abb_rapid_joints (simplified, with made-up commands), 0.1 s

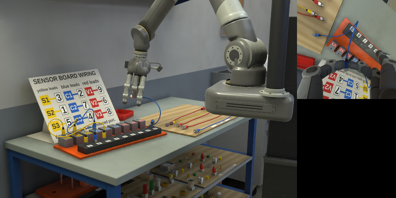R joints 26 25 10 115 -13 40 -129, 547 -139 176, 10 2 -99, -24 97 -1, 6, tips 0 -16 158, 30 95 177, 0 13 160, -30 94 176. Torso joints 865. Base. Camera -159 1385 506, 38 -90 -20, -92 -39 1
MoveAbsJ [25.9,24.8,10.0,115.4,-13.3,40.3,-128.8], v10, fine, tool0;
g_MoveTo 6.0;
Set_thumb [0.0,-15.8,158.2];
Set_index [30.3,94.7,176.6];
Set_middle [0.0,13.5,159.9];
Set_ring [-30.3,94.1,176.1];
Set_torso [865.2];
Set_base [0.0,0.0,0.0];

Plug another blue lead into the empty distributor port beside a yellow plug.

MoveAbsJ [22.3,29.6,11.5,115.5,-22.3,42.1,-137.7], v400, fine, tool0;
g_MoveTo 0.0;
Set_thumb [0.0,-6.2,152.7];
Set_index [30.3,95.4,175.8];
Set_middle [0.0,-1.6,151.4];
